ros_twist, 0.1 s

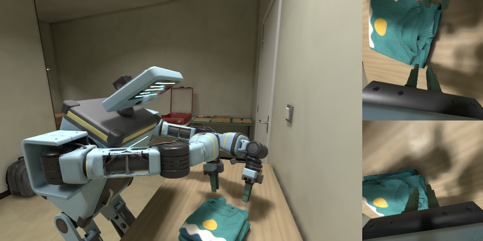R 483 117 880, 13 -17 -98, 31 94 -13, 20. L 614 81 876, -19 -38 -90, 28 86 -42, 20. Base. Camera 553 -599 1346, -30 93 -20, 95 30 -2

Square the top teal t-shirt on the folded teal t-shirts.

right_twist: {linear: {x: 0.000, y: 0.003, z: 0.037}, angular: {x: 0.06, y: -0.02, z: 0.01}}
right_gripper: {position: 0.020}
left_twist: {linear: {x: -0.003, y: 0.002, z: 0.036}, angular: {x: 0.00, y: 0.00, z: 0.00}}
left_gripper: {position: 0.020}
cmd_vel: {linear: {x: 0.000, y: 0.000}, angular: {z: 0.00}}
